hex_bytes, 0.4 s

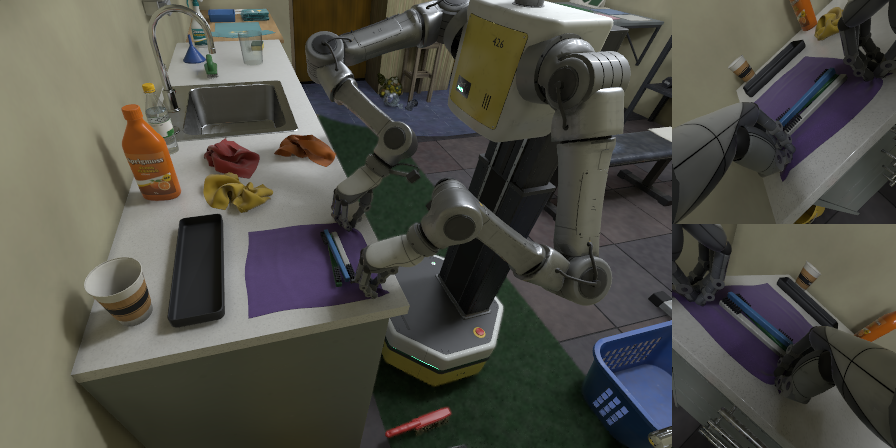R 55 576 657, -4 100 -2, -91 -4 -42, 0, tips 18 48 131, 25 60 134, 7 59 134, -11 57 132. L 99 576 465, -4 100 0, 100 4 4, 0, tips 19 -51 131, 27 -59 135, 7 -55 132, -11 -56 131. Base. Camera 1505, 2 66 75, 100 -3 0

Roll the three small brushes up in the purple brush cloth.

7FB81979D800800800FFF8008008007FD7F38008008008008008008007F57E17A1800800800FFF80A7AE80980386780480085280F80082A800800800800
